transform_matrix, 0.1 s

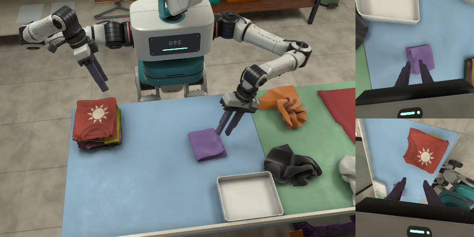R 320 -280 240, 25 30 -92, -95 -9 -29, 60. L 481 141 83, 18 -36 -91, 6 -92 38, 29. Base. Camera 1165 -114 1115, -60 7 -80, 13 99 -1
right matrix: 0.168 -0.953 0.251 0.320 -0.949 -0.088 0.302 -0.280 -0.266 -0.289 -0.920 0.240; gripper: 0.060
left matrix: 0.981 0.058 0.183 0.481 0.122 -0.924 -0.362 0.141 0.149 0.378 -0.914 0.083; gripper: 0.029
base: 0.000 0.000 0.000

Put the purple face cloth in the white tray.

right matrix: 0.169 -0.953 0.252 0.320 -0.949 -0.088 0.303 -0.280 -0.267 -0.290 -0.919 0.241
left matrix: 0.965 0.081 0.249 0.483 0.141 -0.962 -0.234 0.119 0.221 0.261 -0.940 0.089; gripper: 0.035
